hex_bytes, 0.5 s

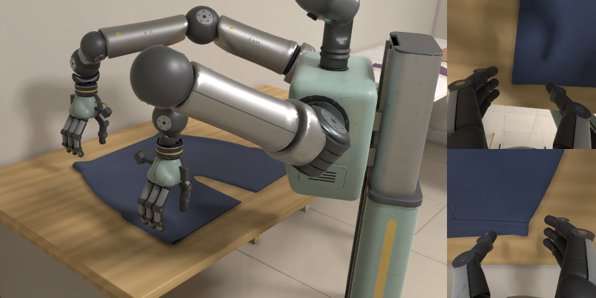R -342 634 1479, -1 100 0, -58 0 -82, 83, tips 0 -54 145, 23 47 147, 0 47 147, -23 47 147. L -90 656 1152, 0 100 0, 61 0 80, 82, tips 0 52 145, 23 -48 147, 0 -48 147, -23 -48 147. Base. Camera 721, 2 39 92, 100 -6 0

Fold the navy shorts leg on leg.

76E7E48B27FC7FD84C6CF8008588008007D48008007D48008007D48008068048448008008006ED80079380780082F80080082F80080082F800800800800
